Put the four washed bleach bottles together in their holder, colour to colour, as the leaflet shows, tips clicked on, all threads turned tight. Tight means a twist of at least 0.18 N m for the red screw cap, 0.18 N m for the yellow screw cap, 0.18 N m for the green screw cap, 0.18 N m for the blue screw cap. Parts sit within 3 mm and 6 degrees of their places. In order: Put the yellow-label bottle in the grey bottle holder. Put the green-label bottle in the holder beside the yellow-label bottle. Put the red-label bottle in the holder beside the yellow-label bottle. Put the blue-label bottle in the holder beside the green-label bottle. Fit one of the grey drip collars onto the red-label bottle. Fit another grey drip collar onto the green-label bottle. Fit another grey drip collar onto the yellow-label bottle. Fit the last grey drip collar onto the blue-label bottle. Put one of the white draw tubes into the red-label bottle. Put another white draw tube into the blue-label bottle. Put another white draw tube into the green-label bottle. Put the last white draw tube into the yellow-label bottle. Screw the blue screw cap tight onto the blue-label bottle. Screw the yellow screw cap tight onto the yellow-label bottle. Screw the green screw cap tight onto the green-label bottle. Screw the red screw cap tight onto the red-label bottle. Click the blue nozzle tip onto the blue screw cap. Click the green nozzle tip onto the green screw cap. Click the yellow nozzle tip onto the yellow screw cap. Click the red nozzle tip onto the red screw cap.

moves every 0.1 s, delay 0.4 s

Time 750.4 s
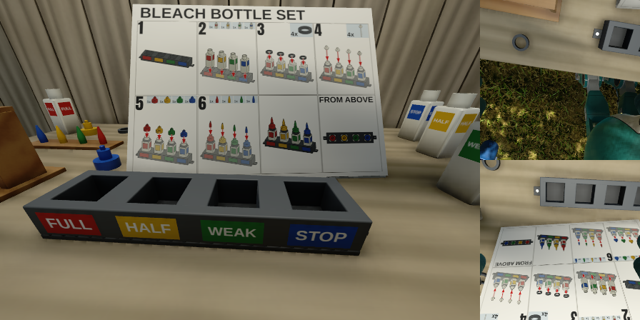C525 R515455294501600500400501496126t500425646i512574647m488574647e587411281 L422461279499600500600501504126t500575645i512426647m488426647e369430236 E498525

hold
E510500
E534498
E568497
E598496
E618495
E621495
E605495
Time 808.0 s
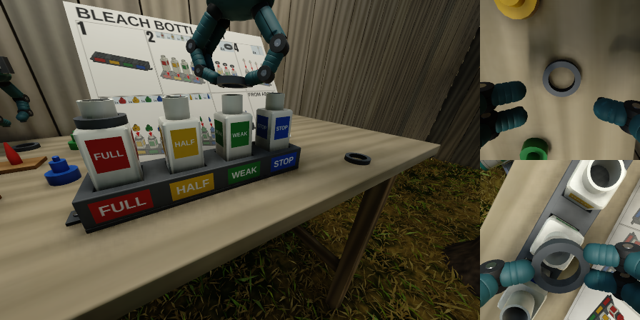C524 R497502315490598484411498545037t500472629i512525630m488526631e572436298 L370522346500600498465502594052t500535632i512466633m488466633e377459273 E500525

R498504496 L500520500t500495498m500505498
R498504497503500499500 L500510500i500504500m500505500
R499505499505500498500 Li500505500m500505500
R500505500507500497500e494491498 Lt500493500i500505500m500505500
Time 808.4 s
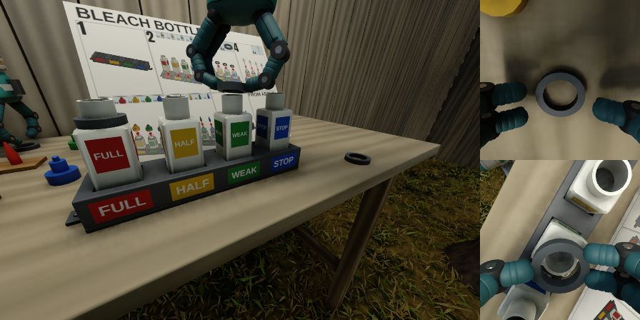C524 R497504314489598484411498545037t500472629i512525630m488526631e573437298 L370534346500600498465502594046t500532630i512469631m488469631e378464274 E500525

R500505501507500496500 Lt500499500i500505500m500499500
R500503501505500497500 Li500501500m500501500
Lt500498499i500502499m500503499
Lt500495498i500504498m500506498
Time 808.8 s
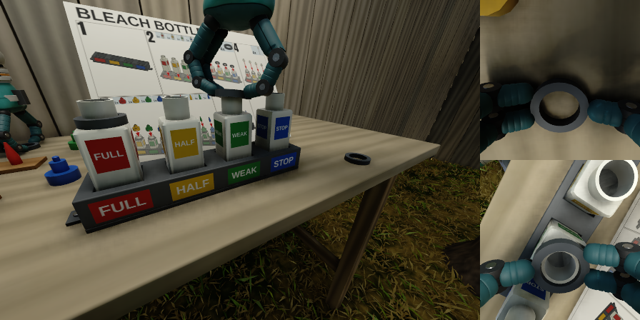C524 R497507313493599492411497545037t500472629i512525630m488526631e572436298 L370536346500600498465502594038t500529630i512474631m488474631e378465275 E500525

L500501500t500494498i500505498m500506498
hold
Lt500494498
R500502500501500500500 L501497499
R500506500504500498500 L502491499
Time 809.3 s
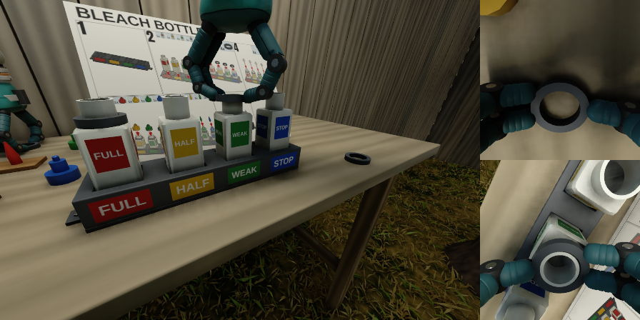C524 R497507314495600495411497545037t500472629i512525630m488526631e571434298 L370536346500600498465502594037t500529629i512474630m488474630e378465275 E500525

R500508500505500497500t500503500i500497500m500497499 L509483495500500501500
R500508499504500498500t500501500i500499500m500499500 L521477488499500502500e492481488
R501506500t500498500i500502500m500502500 L530474481e490477485
Rt500497500i500503500m500503500 L536473476499500501500e489479481
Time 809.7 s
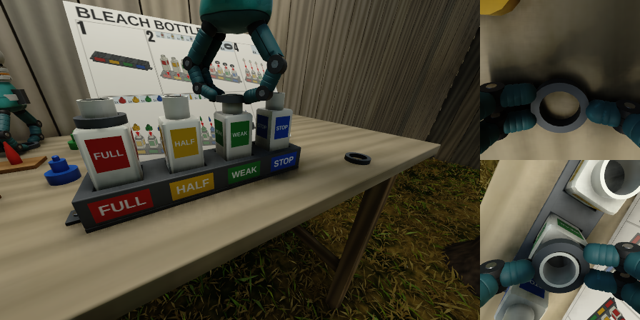C524 R497508314496600498411497545037t500472629i512525630m488526631e570434298 L371535346500600498465502594037t500528629i512474630m488474630e378464274 E500525

R500501500500499500500t500496500i500504500m500504500 L538475472499501502500
Rt500494503i500507502m500506502 L539476470
R500496499 L540477469499500501500
R500491499t500497502i500504502 L539479469498500501500
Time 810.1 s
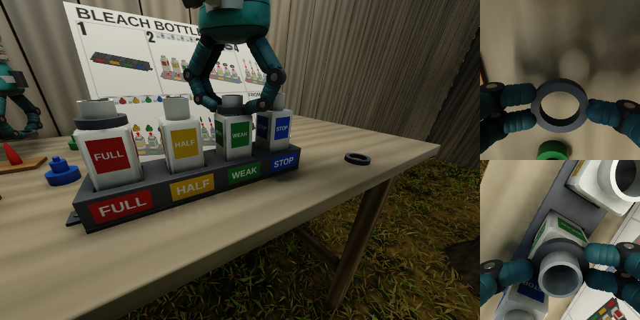C524 R497511314497600501411497545041t500470629i512527631m488528631e569434298 L382524338497600497465502594037t500528629i512474630m488474630e373456267 E500525

R505483503t500499501 L540479470
R513474507 L541480470498501501500
R526473512 L543480470
R541480517e532492488 L544482472499500501500
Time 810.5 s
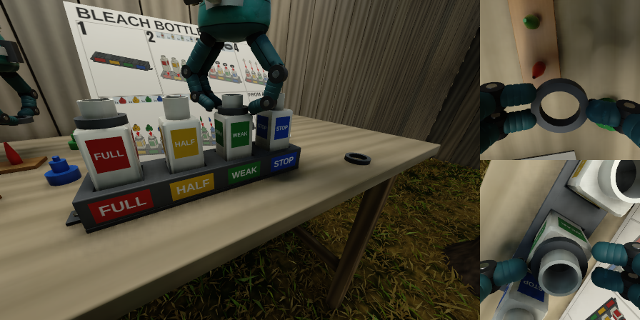C524 R497509314497600501410497544052t500465632i512533633m488533633e570433298 L399515325494600497466501594037t500528629i512474630m488474630e370450261 E500525

R552489518500501500500 L546483475499500501500
R554496516 L547484477498501501500e512494519
R554505515500501499500 L549485479498501501500e519492526
R552514513 L550487483498501502500
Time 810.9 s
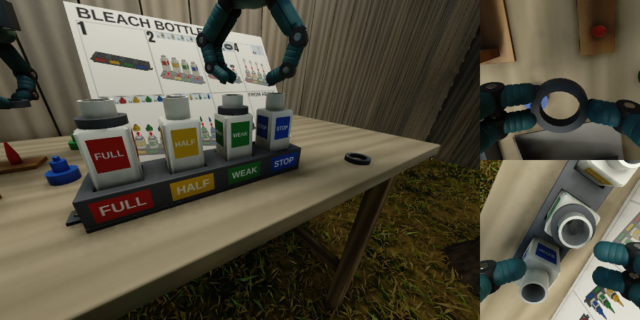C524 R508499319497600501410497544052t500465632i512534633m488534633e580430294 L417506312492600496466501594037t500528629i512474630m488474630e371447261 E500525

R549523510 L551490488498500502500
R547530509500501500500e529515487 L553492492499500502500
R545534507e526515487 L554496496
R544534506e523514487 L555498500499501501500
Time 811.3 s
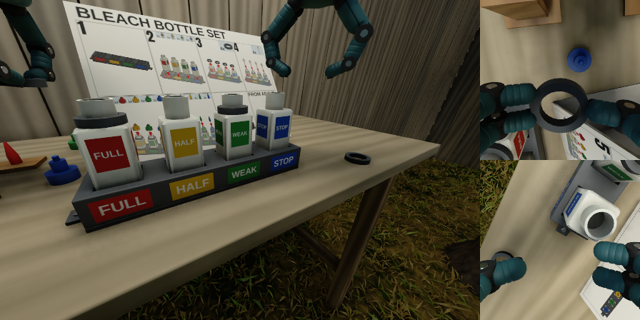C524 R531500325498600501411497545052t500465632i512534633m488534633e597432287 L438500303489599495468502595037t500528629i512474630m488474630e379444272 E500525

R537529504 L553501504498501502500
R528522503 L552504506
R517513502 L542508507500500501500
R507505501500501499500 L525512505500500501500
